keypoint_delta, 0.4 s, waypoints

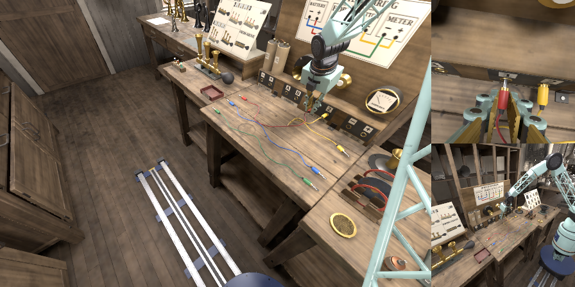R 473 530 706, 28 94 21, 61 -1 -79, 15. Camera 603, 0 75 66, 100 0 0

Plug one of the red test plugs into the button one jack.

R516501512510498490491499514
